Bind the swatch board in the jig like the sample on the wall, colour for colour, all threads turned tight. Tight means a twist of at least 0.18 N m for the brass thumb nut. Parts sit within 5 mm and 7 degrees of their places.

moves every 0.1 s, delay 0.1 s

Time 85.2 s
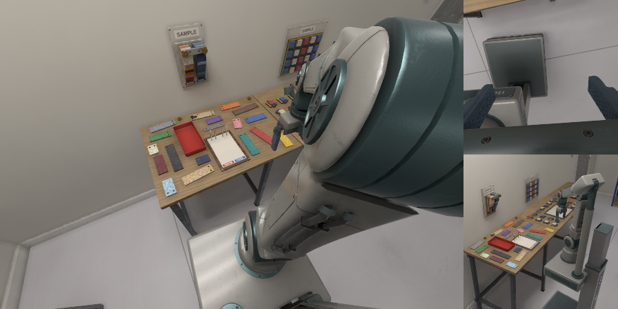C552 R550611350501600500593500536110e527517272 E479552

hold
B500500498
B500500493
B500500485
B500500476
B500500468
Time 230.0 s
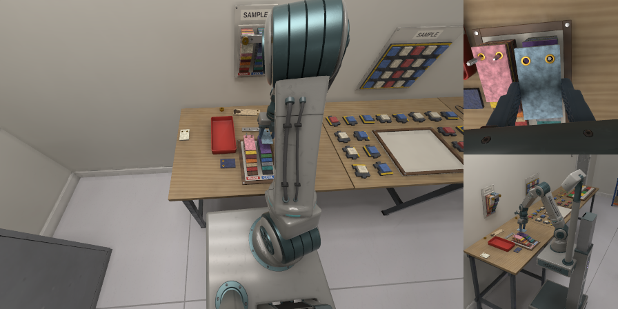C556 R539649374492600501600507506047e524527315 E495556

hold
hold
R500503501
R501507502
R501511502
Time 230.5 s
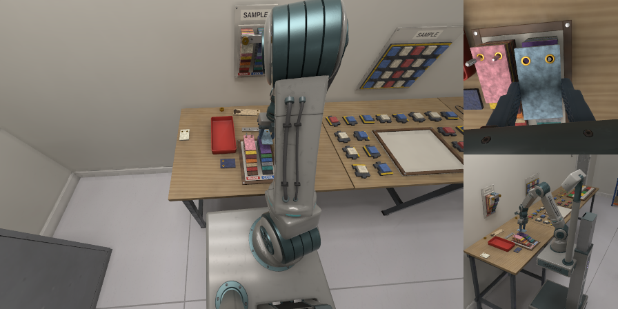C556 R539649374492600501600507506047e524527316 E495556

R501514502501500499500
R500517501504500496500
R499517501507500494500
R499514501506500494500
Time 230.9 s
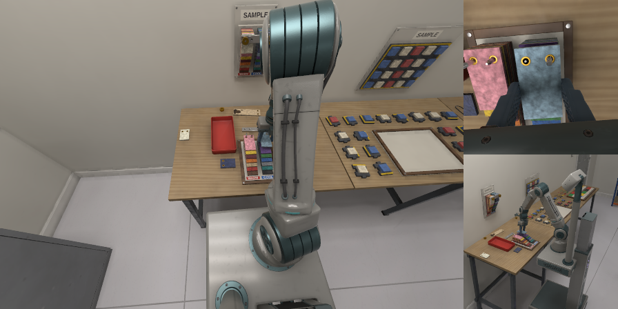C556 R539654374494600504600505507047e523529318 E495556

R500508500504500497512
hold
R501502500500500500500
hold
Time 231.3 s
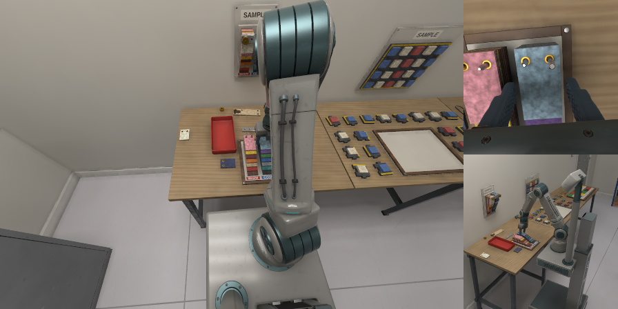C556 R539658374500600510600500507059e522529318 E495556

hold
hold
R500494499
R499486500
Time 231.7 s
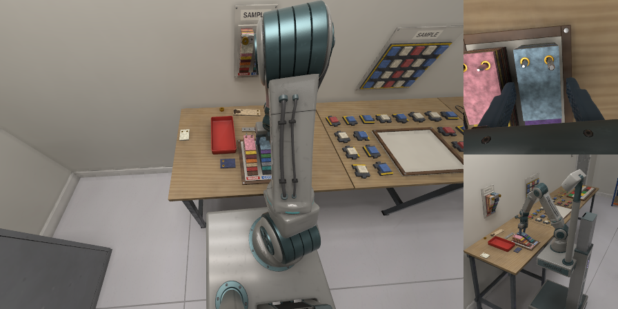C556 R539658374500600510600500507059e522529318 E495556

R497476500
R493470502e494490478
R483475504
R473484506
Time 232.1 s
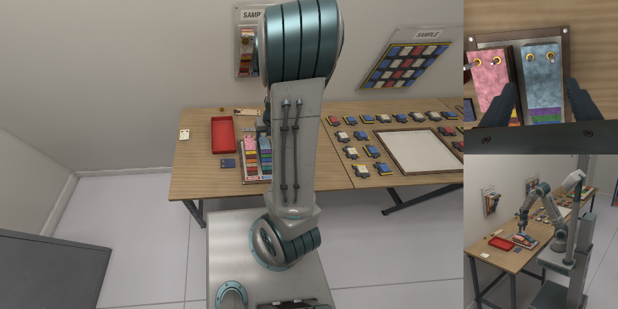C556 R538650375500600510600500507059e521526312 E495556

R463493509
R455497511
R451500512500499500500
R450501512
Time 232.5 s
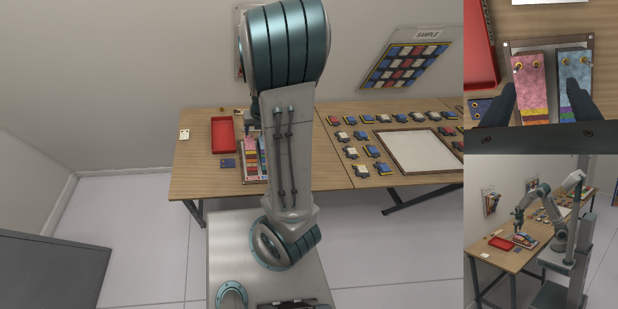C556 R523645378500600510600499507059e515526309 E495556

R451501512
R450500512
R450500512e474511503
R451500512e473512503
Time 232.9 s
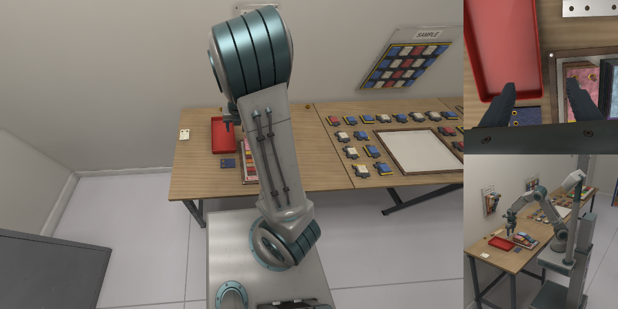C556 R503645383500600510600499507059e505529311 E495556

R451500512500499500500e475513504
R450500512e476514504
R450500512e476516504
R450500512e476517505
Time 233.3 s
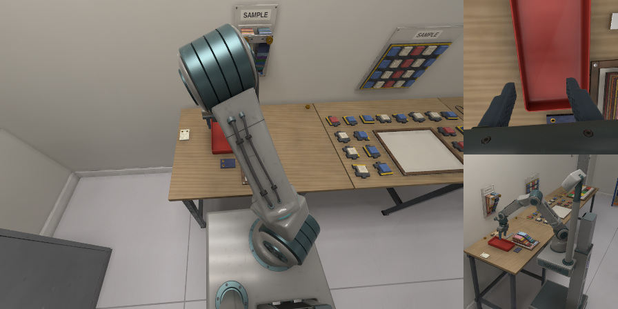C556 R482646389500600510600499508059e494535312 E495556

R451501512e477518506
R451503512500499501500e477521507
R451511512
R452520512
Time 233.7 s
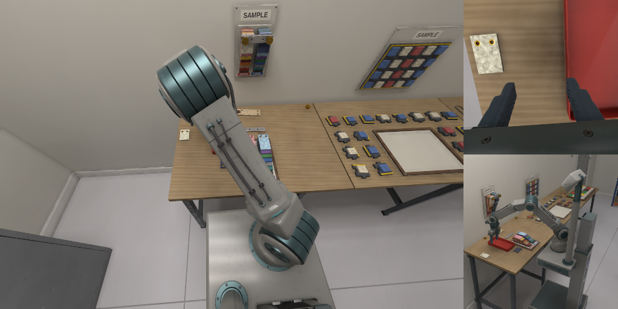C556 R461646394500600510600499509059e484543315 E495556

R456527510
R463529509
R475523506
R485515504
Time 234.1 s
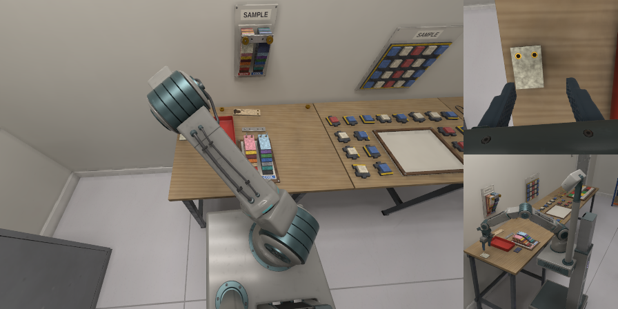C556 R441658398500600509600499509059e473559322 E495556

R493507502
R498502501501499500500
hold
R501499500
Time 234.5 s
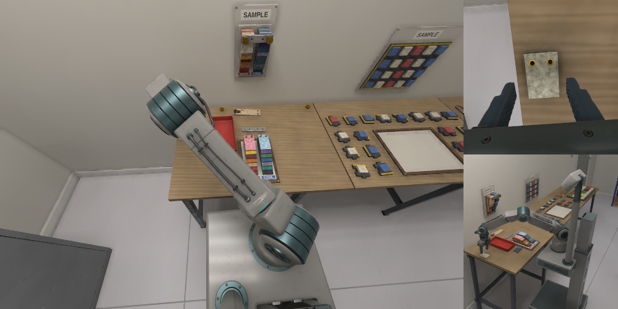C556 R438661399500600510600499509059e472561322 E495556

hold
hold
R501509499500501500500
R501518498
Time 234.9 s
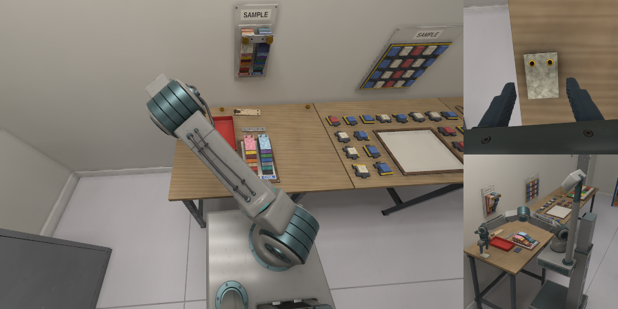C556 R438661399500599510600499509059e471561322 E495556

R501523498500501500500
R501522499
R501518499
R500513499
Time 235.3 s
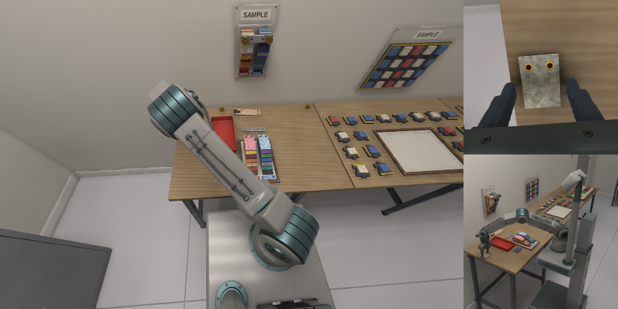C556 R439670398500599510600499508059e470564324 E495556

R500508500
R500504500
hold
R500500499500500500460
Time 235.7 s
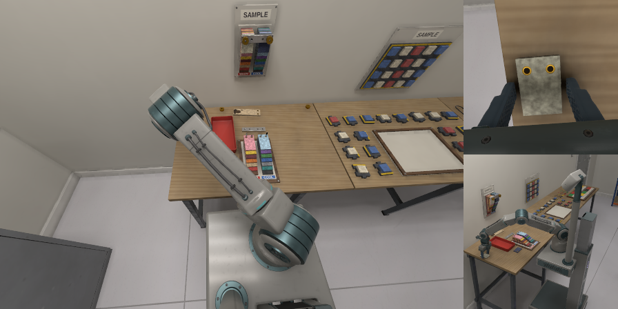C556 R439673398500599510600499508059e470566324 E495556

R500500500500500500460
R500500500500500500460
R500500500500500500490
R500500500500500500490
R500500500500500500490
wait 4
R504496499
R508490498
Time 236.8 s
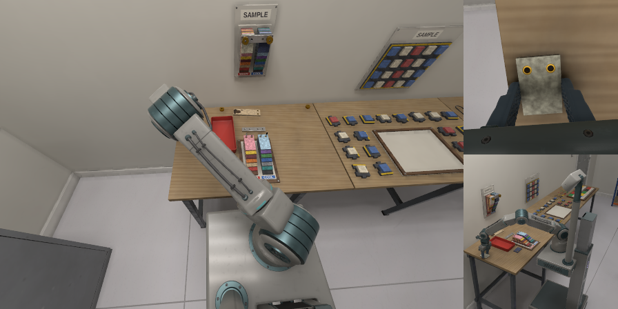C556 R439673398500599510600499508047e470566324 E495556

R516480496499501501500
R523472494
R531466492
R537464490499500500500e521465486
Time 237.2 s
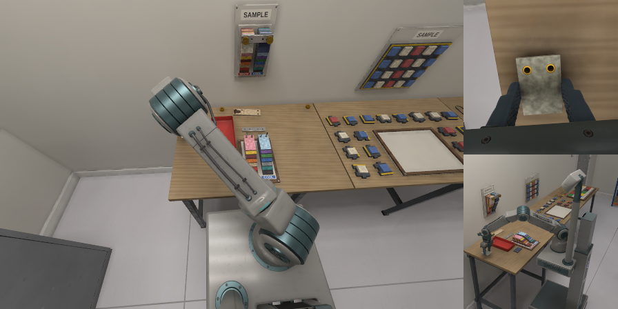C556 R446664396499600510600500508047e476555321 E495556

R541463489498500501500e525465485
R542463489
R542468489
R542475489499500500500
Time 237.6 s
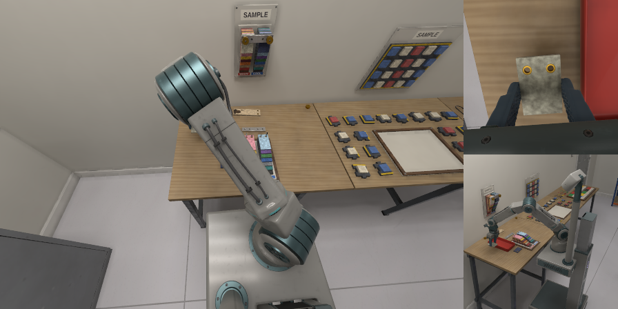C556 R461650392498600508600502508047e484544316 E495556

R542485489498500501500
R542493489498500501500
R542498489
R541499489499501501500
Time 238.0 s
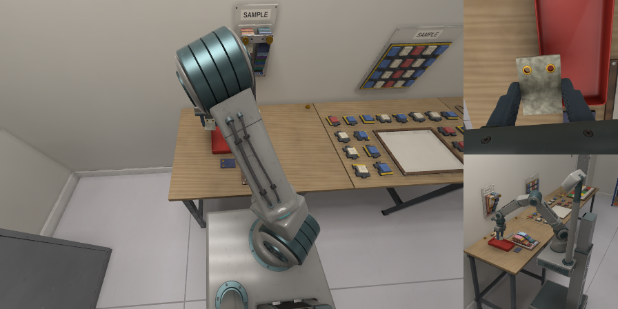C556 R481643387496600506600503508047e498533312 E495556

R541500489
R542500489498500501500
R542500489
R541500489499500501500
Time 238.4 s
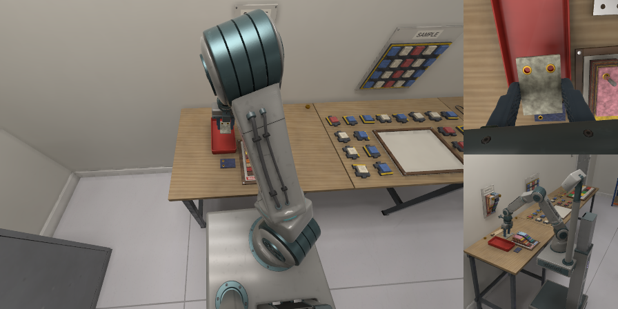C556 R496643383495600505600505507047e505529311 E495556

R540500489499500501500
R539500490e514495498
R534503492499500500500
R527507493
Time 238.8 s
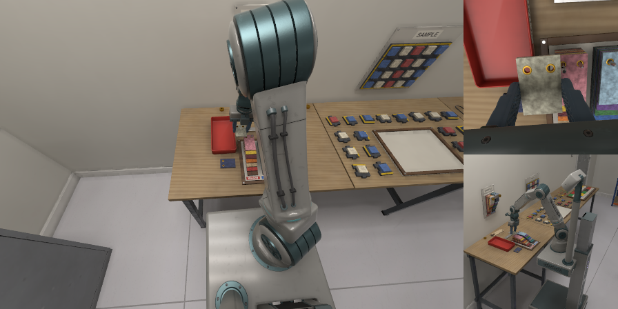C556 R513643378493600504600506507047e513526309 E495556

R518509495499500500500
R511509497
R505508499
R502506499
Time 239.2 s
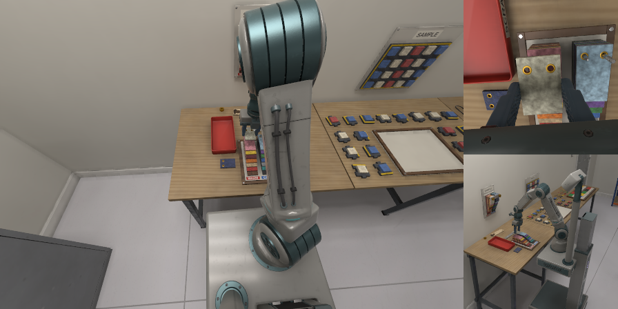C556 R521646376493600502600507507047e516527311 E495556

R500505499
R500505500
R500505500
R500504500
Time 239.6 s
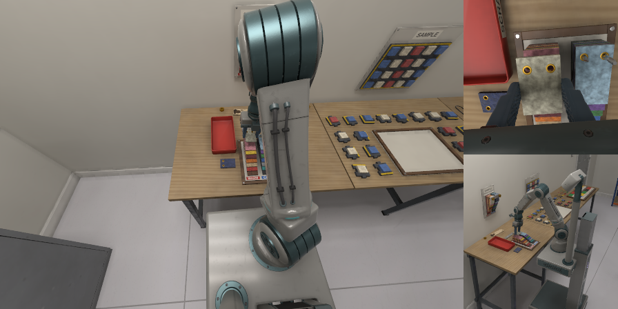C556 R522649376493600502600507507047e515528313 E495556

hold
R500501500
hold
hold
R501503501
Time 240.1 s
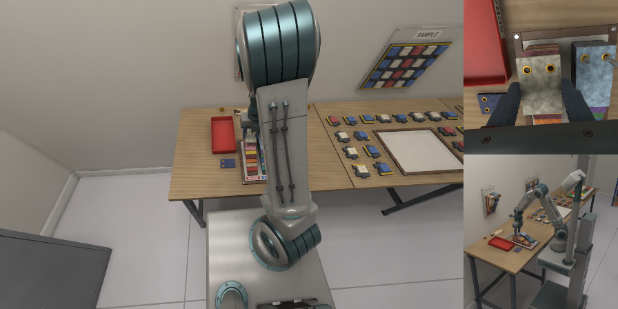C556 R522650376493600502600507507047e515528313 E495556

R501507502
R501510502
R501512502
R500512501504501496500
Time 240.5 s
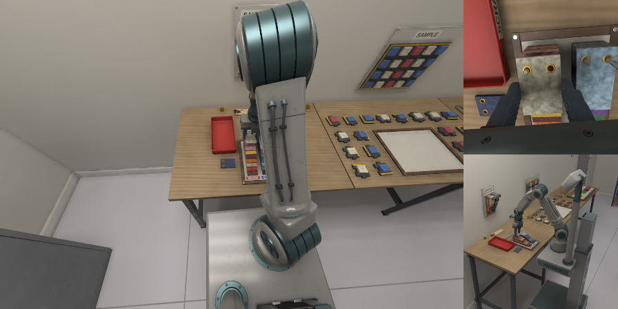C556 R522652376493600502599507507047e515529316 E495556

R499510500508501493500
R499507500507500494500
R500504500503500497512
hold
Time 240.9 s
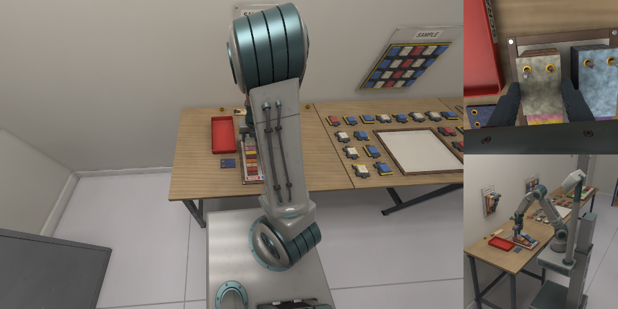C556 R522656376500600510600500507047e512529315 E495556

hold
hold
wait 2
R500493500
R500485500500499500500
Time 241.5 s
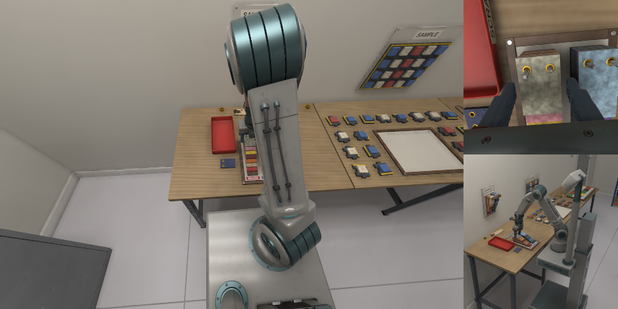C556 R522656376500599510600499507059e512529315 E495556

R498479498500496500500
R496479496500491500500
R490486491500481500500
R485495487500471500500
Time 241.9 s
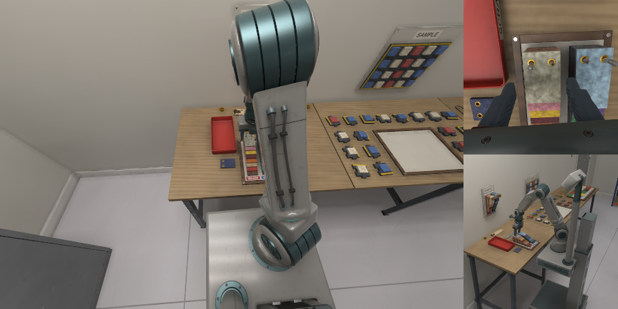C556 R521649375500599511599499513059e514526309 E495556

R480499484499464500500
R477500482499461500500
R476500480500460500500
R476501479500460500500
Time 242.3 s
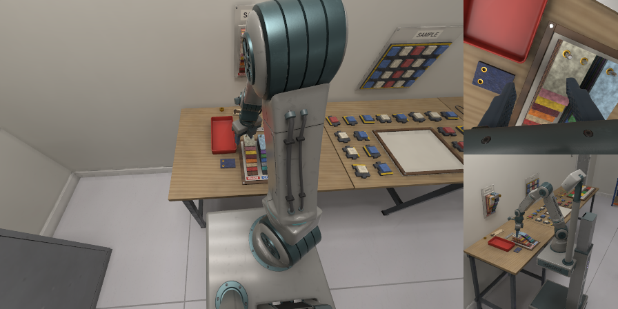C556 R512647368494600508577499564059e519523304 E495556

R477505479500459500500
R477511480500460500500
R479521482500462501500e494505512
R481527484499465500500
